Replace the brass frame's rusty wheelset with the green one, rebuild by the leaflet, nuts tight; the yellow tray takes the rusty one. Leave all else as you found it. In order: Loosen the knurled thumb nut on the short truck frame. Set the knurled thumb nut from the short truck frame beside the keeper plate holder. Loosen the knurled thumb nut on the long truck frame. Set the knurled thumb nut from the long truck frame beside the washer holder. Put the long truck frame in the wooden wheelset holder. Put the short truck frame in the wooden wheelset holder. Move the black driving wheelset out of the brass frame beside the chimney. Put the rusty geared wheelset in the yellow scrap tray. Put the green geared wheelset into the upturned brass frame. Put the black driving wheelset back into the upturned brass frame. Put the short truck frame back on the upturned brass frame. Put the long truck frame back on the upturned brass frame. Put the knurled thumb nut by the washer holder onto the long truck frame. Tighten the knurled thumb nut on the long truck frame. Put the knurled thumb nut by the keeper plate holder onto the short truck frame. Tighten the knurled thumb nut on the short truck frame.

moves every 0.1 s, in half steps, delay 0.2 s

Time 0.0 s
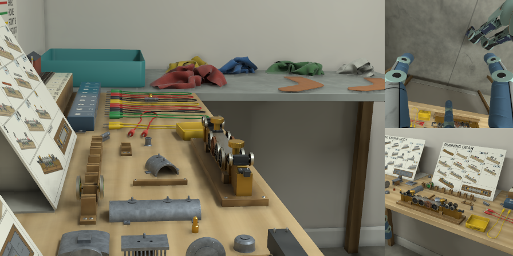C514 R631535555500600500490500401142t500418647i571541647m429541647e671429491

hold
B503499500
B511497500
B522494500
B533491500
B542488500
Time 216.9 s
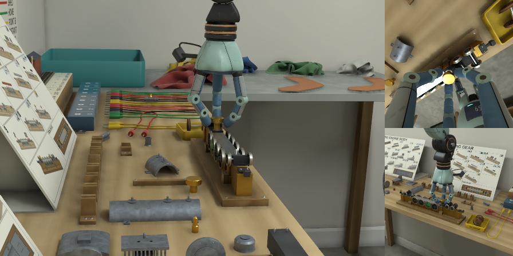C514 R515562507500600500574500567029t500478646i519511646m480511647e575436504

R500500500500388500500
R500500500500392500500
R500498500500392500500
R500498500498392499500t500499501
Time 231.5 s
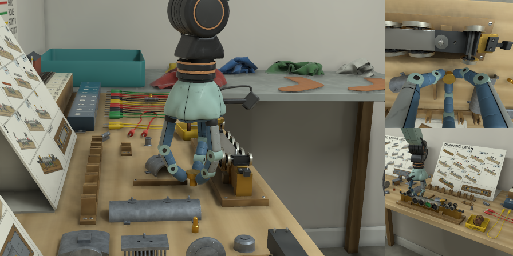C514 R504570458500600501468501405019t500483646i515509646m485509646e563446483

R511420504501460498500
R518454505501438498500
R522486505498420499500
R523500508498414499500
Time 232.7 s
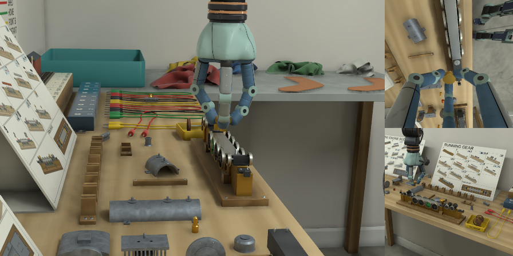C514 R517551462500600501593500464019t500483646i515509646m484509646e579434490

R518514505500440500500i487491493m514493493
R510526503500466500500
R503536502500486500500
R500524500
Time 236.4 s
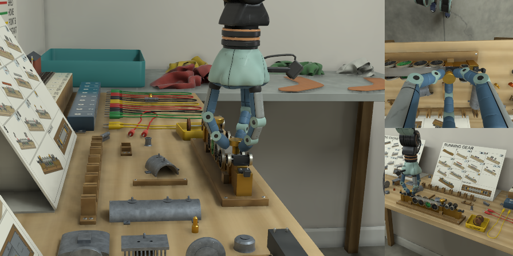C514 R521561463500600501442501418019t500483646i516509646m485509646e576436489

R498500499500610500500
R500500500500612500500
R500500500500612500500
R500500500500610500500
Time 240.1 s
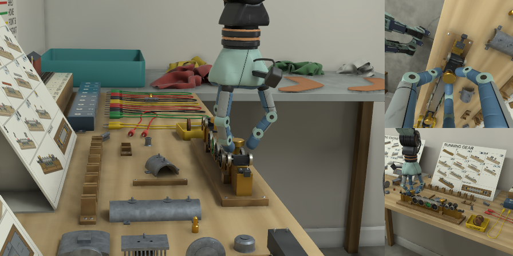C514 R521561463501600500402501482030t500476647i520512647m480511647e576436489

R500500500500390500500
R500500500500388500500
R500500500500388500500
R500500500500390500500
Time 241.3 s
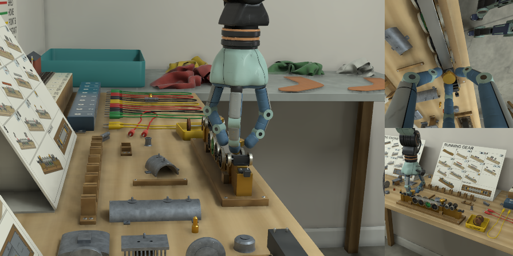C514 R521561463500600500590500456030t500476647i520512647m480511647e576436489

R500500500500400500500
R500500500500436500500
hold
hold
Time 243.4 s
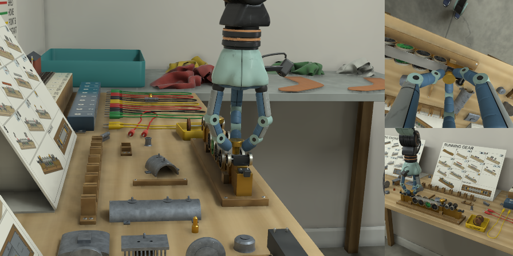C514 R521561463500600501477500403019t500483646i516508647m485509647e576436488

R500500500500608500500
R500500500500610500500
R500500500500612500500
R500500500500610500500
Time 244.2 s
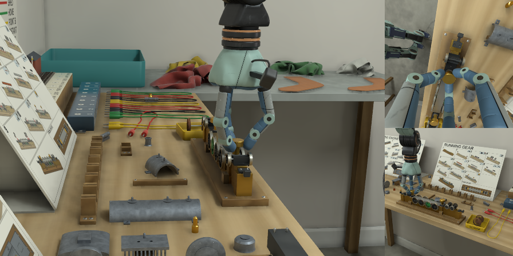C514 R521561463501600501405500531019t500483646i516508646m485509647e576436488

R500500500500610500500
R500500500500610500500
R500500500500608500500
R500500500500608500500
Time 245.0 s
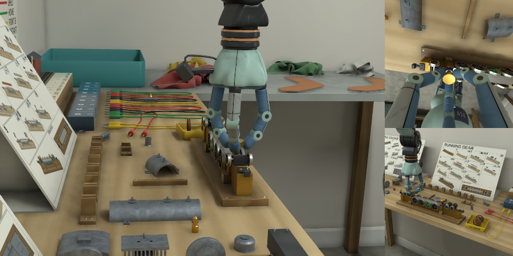C514 R521561463501600500540500592019t500483646i515509646m485509647e576436489

R500500500502562501500
hold
Rt500508497i487496494m512493494
R500500500500500500500t500506497i489497495m510495495
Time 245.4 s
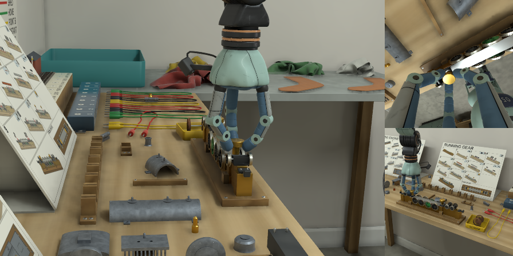C514 R521561463500600500579500562019t500483646i515509646m485509647e576436489

Rt500505498i491498496m508496496
Rt500502499i497499499m503498499
R500500500500498500500t500499500i501500500m499500500
R502500501500496500500t500497500i502501500m498501500
R500500500500488500500t500496500i503502500m496502500
R500500500500450500500
R500500500500410500500i502502500
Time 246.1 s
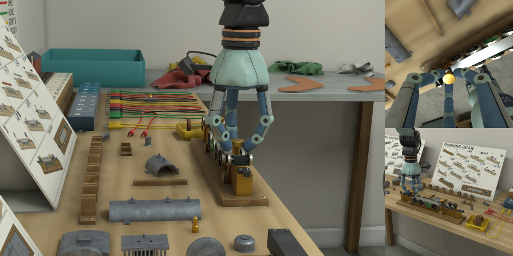C514 R521561463500600500577500564023t500480646i517510647m483510647e576436489

R500500500500394500500t500499500i502501500
R500500500498390499500t500499500
R500498500498390499500
R500498500500390500500t500499500
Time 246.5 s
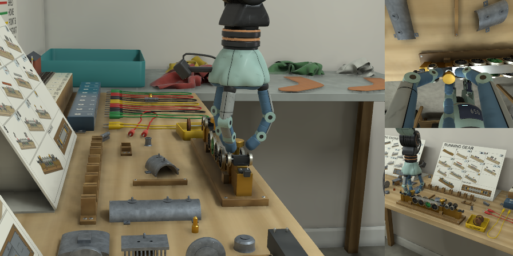C514 R521561463500600500522500597029t500478646i520511647m480511647e576436489

R500500500500390500500
R500500500500390500500
R500500500500390500500
R500500500500392500500
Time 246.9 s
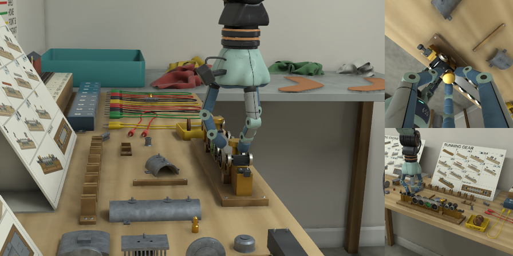C514 R521561463501600500443500582030t500477646i520512647m480511647e576436489

R500500500500390500500
R500500500498390499500
R500500500498392499500
R500500500500392500500
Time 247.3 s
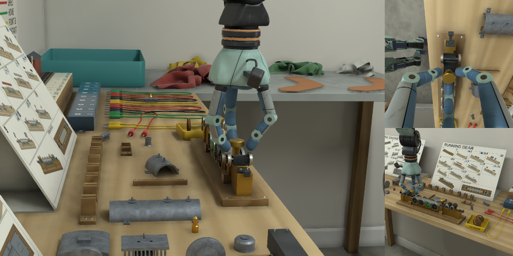C514 R521561463500600500401500512030t500477646i520512647m480511647e576436489

R500500500500390500500
R500500500500390500500
R500500500500390500500
R500500500500392500500
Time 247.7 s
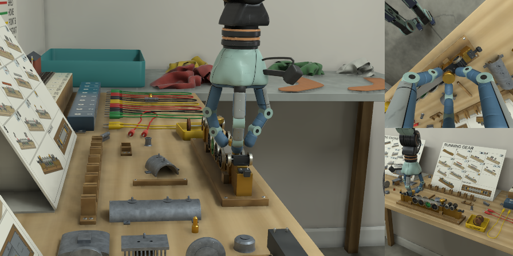C514 R521561463501600500424501435030t500477646i520512647m480511647e576436489

R500500500500388500500
R500500500500388500500
R500500500500388500500
R500500500500390500500
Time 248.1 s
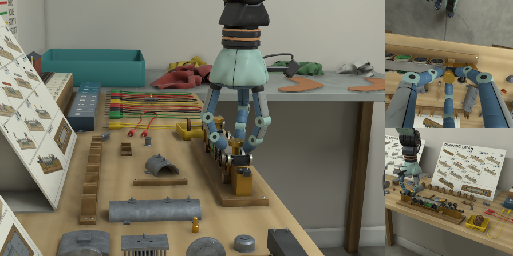C514 R521561463500600500496500400030t500477646i520512647m480511647e576436489

R500500500500390500500
R500500500500390500500
R500500500500392500500
R500500500499388502500
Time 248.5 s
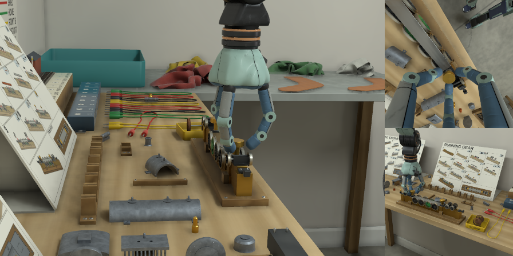C514 R521561463500600500571500429030t500477646i520512647m480511647e576436488

R500500500499392502500
R500500500500396500500
R500500500500438500500
R500500500500478500500
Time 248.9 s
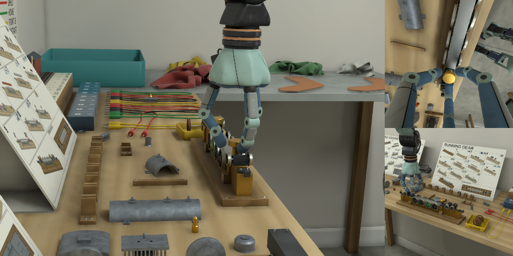C514 R521561463500600500600500505030t500477646i520512647m480511647e576436489

hold
hold
R500500500500502500500t500504501i495497500m505497500
hold
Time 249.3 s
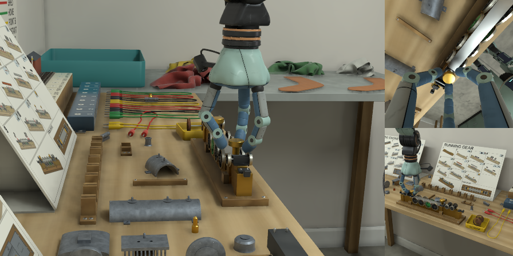C514 R521561463500600500597500524030t500477646i520512647m480511647e576436489

R500500500500504500500t500505500m505497500
R500500500500512500500t500506500i495497500m506497500
R500500500500550500500t500506499i499500499m501499499
R500500500500588500500t500504498i494497497m506496497
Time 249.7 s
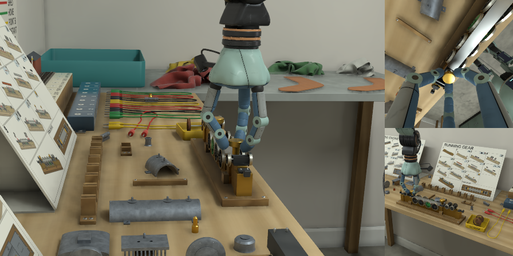C514 R521561463500600500598500521022t500481647i517509647m483509647e576436489

R500502500500606500500t500508495i488494493m511493493
R500502500501608498500t500511494i483492491m515490491
R500500500501608498500i484493492
R500500500500612500500
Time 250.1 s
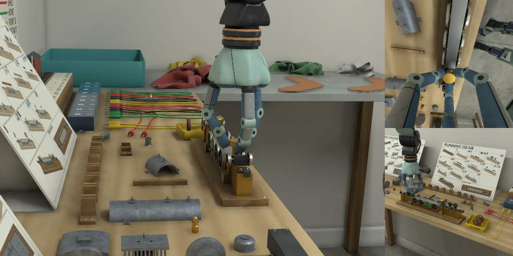C514 R521561463500600500590500457019t500482647i516508646m485509647e576436488

R500498500500612500500
R500498500500612500500
R500500500500608500500
R500500500500608500500
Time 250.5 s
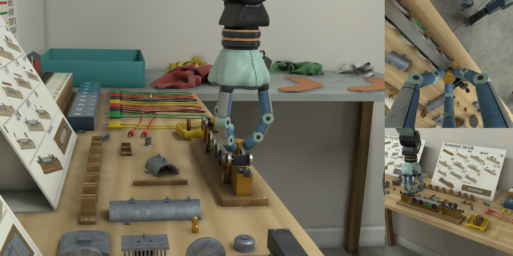C514 R521561463500600500528500404019t500482646i516508646m485509646e576436488

R500500500500610500500
R500500500500612500500
R500500500500610500500
R500500500500610500500
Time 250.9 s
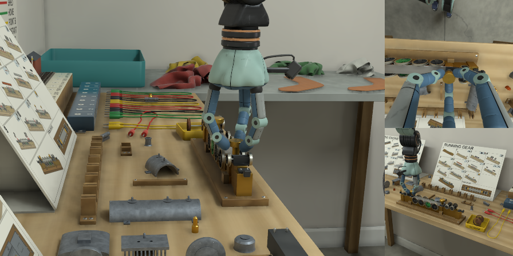C514 R521561463500600500448500414019t500482646i516508646m485509646e576436488

R500500500500610500500
R500500500500610500500
R500500500500610500500
R500500500500608500500
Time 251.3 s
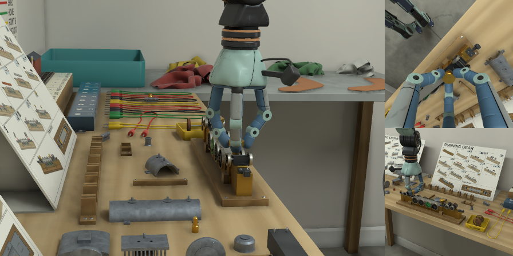C514 R521561463500600500402500481019t500482646i516508646m485509646e576436489

R500500500500610500500
R500500500500610500500
R500500500500612500500
R500500500500612500500
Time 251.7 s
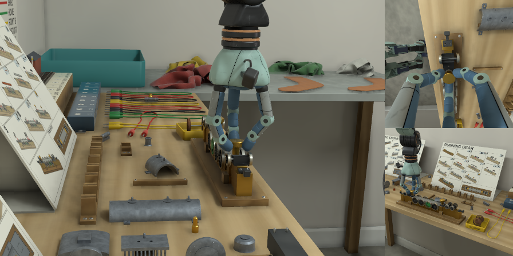C514 R521561463501600500419500559019t500482646i516508646m485509646e576436489

R500500500500612500500
R500500500502610501500
R500500500502610501500
R500500500500610500500
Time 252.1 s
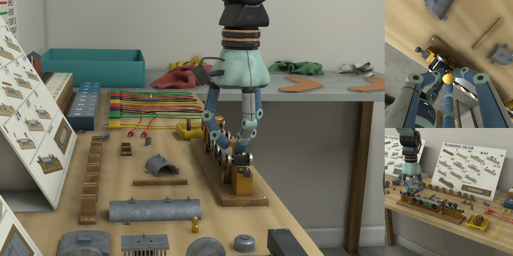C514 R521561463500600500490500599019t500482646i516508646m485509646e576436489

R500500500500608500500i485494493
R500500500500604500500
R500500500500562500500
R500500500500524500500
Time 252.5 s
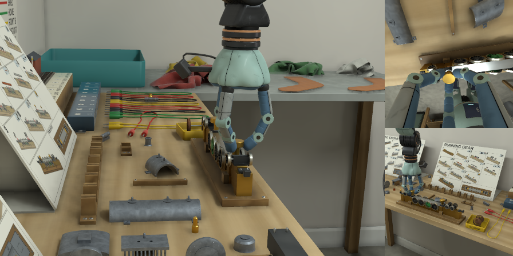C514 R521561463500600500566500575019t500483646i516508646m485509646e576436489

hold
hold
R500500500500498500500t500508497i488496495m510493495
Rt500503499i496498499m504498499
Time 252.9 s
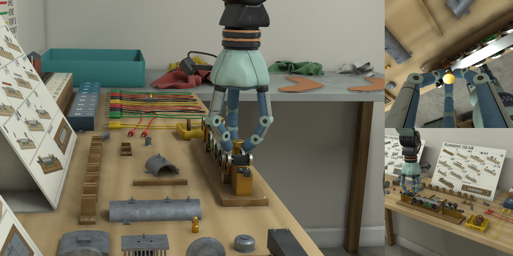C514 R521561463500600500579500561019t500483646i516509646m485509646e576436489

R500500500500496500500t500499500i501500500m499501500
R500500500500486500500t500497500i503501500m497502500
R500500500500450500500t500495500i504502500m496502500
R500500500500412500500
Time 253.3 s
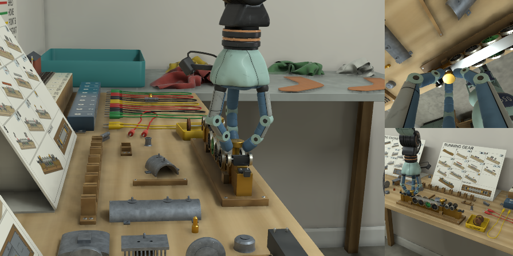C514 R521561463500600500577500563021t500481647i517509647m484509647e576436489

R500500500500394500500t500498500i502501500m498501500
R500500500500390500500t500499500i501501500
R500500500500388500500
R500498500500392500500
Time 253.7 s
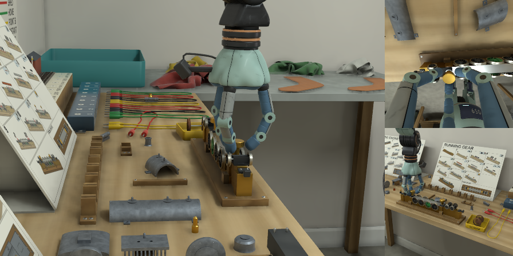C514 R521561463500600500523500597029t500477647i520511647m481511647e576436489

R500498500500390500500
R500500500500390500500
R500500500500392500500
R500500500500392500500
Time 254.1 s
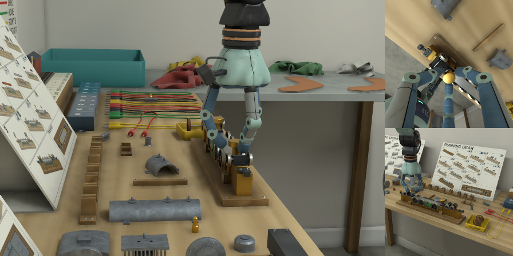C514 R521561463500600500443500582030t500477647i520511647m480511647e576436489

R499500502500390500500
R499500502500390500500
R500500500501390498500
R500500500501388498500
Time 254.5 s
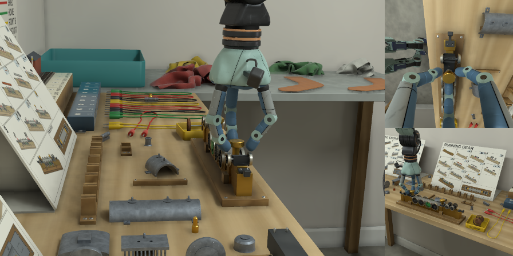C514 R521561463500600500401500514030t500477647i520511647m480511647e576436489

R500500500500390500500
R500500500498392499500
R500500500500392500500
R500500500500392500500
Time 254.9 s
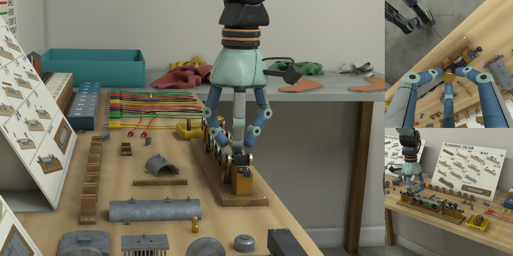C514 R521561463500600500424500435030t500477647i520511647m480511647e576436489

R501500498500390500500
R500500500500390500500
R500500500500390500500
R500500500500388500500
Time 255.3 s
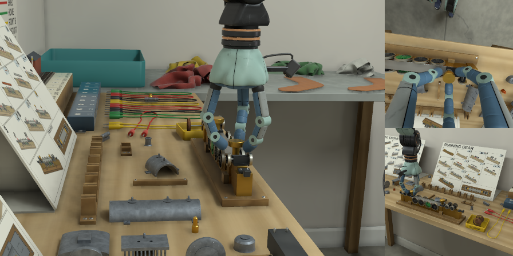C514 R521561463500600500495500400030t500477647i520511647m480511647e576436489

R500500500500390500500
R500500500500390500500
R500500500500392500500
R500502500500392500500
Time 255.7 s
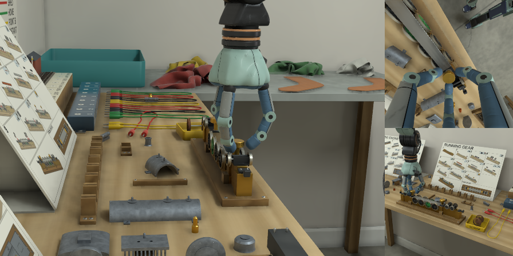C514 R521561463500600500572500430030t500477647i520511647m480511647e576436489

R500502500500390500500
R500500500500398500500
R500500500500436500500
R500500500500478500500
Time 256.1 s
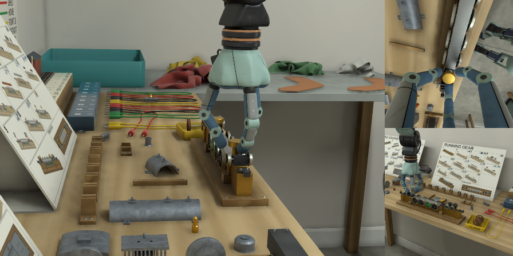C514 R521561463500600500600500505030t500477647i520511647m480511647e576436488

hold
hold
R500500500500502500500t500505500i495497500m505497500
hold
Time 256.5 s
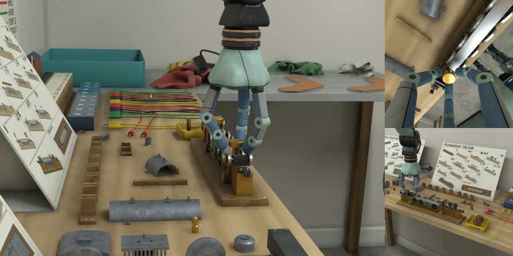C514 R521561463500600500597500524030t500477647i520511647m480511647e576436488

R500500500500504500500t500505500m505497500
R500500500500514500500t500506500i495497500
R500500500500550500500t500503499i495498498m505497498
R500500500500588500500t500507496i490495494m510494494
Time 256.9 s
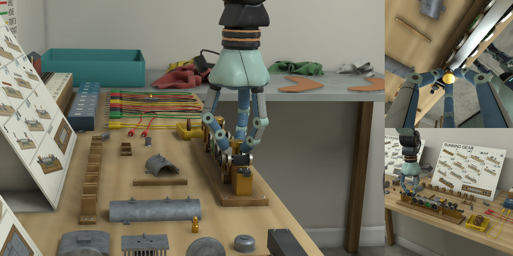C514 R521561463500600500598500521022t500481647i517509647m484509648e576436488

R500502500500606500500t500511494i485493491m515491491
R500502500500608500500
R499500502502610501500m513491493
R500498500502612501500
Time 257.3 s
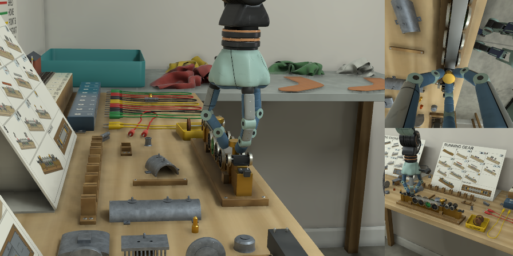C514 R521561463500600500591500458019t500482646i516508646m485509646e576436488

R500498500500612500500
R500500500500610500500
R500500500500610500500
R500500500500610500500
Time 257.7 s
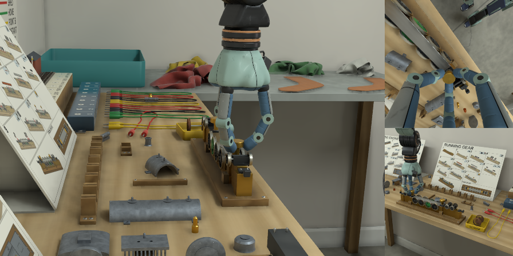C514 R521561463500600500529500404019t500482646i516508646m485509647e576436488

R500500500500612500500
R500500500500608500500
R500500500500608500500
R500500500500610500500
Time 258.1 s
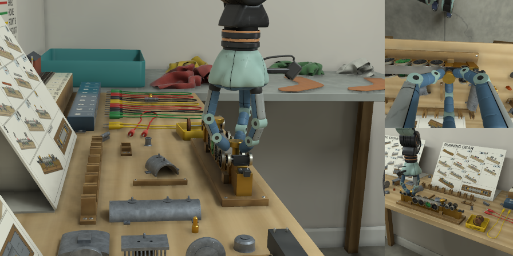C514 R521561463501600500448501414019t500482646i516508646m485509647e575436488

R500500500500612500500
R500500500500610500500
R500500500500610500500
R500500500500612500500
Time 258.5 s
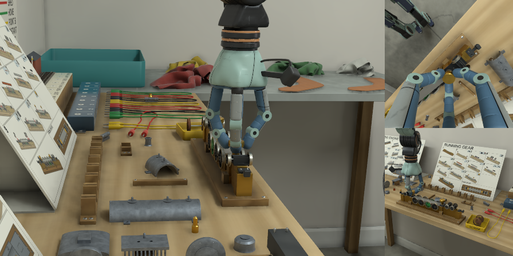C514 R521561463501600500402501480019t500482646i516508646m485509647e575436488

R498500499500608500500
R498500499500610500500
R500500500500610500500
R500500500500610500500
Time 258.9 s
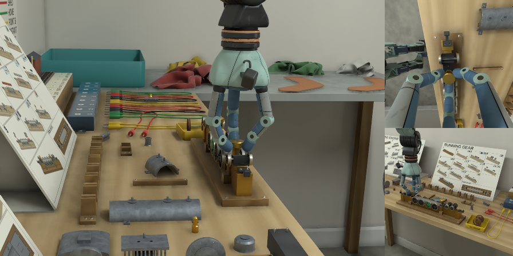C514 R521562463501600500419501559019t500482646i515508646m485509647e575436488

R498500499500610500500
R498500499500610500500
R500500500500612500500
R500500500500610500500
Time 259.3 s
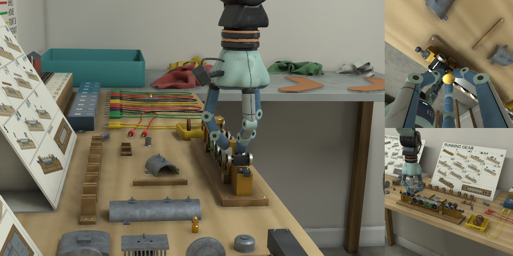C514 R521562463501600500489501599019t500482646i515508646m485509647e575436489

R498500499502608501500i486494493m513490492
R498500499502604501500
R500500500500564500500
R500500500500522500500
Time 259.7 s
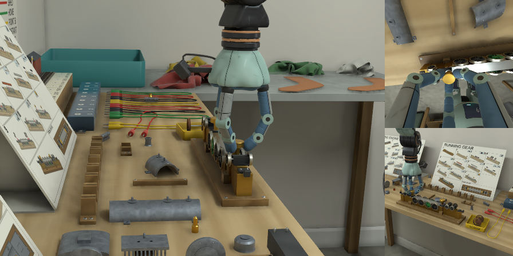C514 R521562463500600500566500575019t500483646i515509646m485509647e576436488

R500500500500504500500
hold
Rt500508496i490495495m510493494
R498500499500498500500t500503499i496498499m504498499
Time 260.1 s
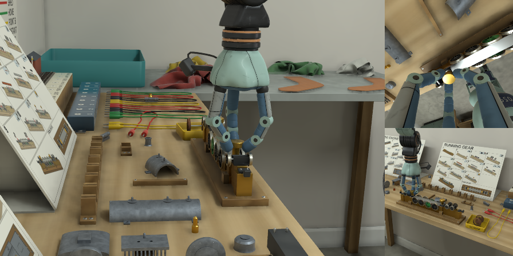C514 R521562463500600500579500561019t500482646i515509646m485508647e576436489

Rt500499500i501501500m499500500
R500500500500496500500t500497500i503501500m497501500
R500500500500488500500t500495500i504502500m496502500
R500500500500450500500
R500500500500412500500i502501500
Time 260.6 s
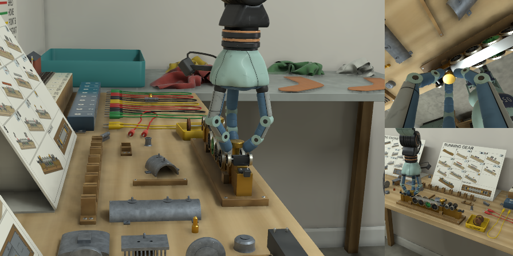C514 R521561463500600500577500564023t500480646i517510646m483510647e576436489

R500500500500396500500
R500498500500390500500
R500498500500390500500
R500498500500390500500
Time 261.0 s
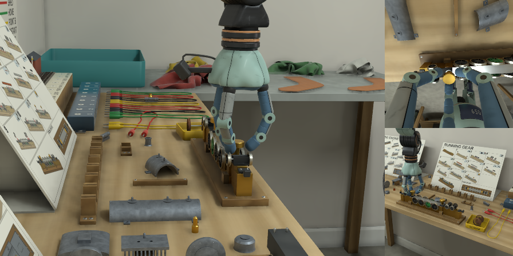C514 R521561463500600500523500597029t500477646i520511647m480511647e576436489

R500500500500388500500i501500500
R500500500500390500500
R500500500500392500500
R499498502498392499500
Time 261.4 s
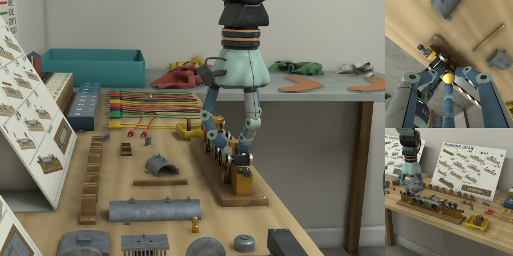C514 R521561463500600500443500582030t500477646i520511646m480511647e576436488

R499498502498388499500
R500500500500388500500
R501500498500392500500
R501500498500390500500
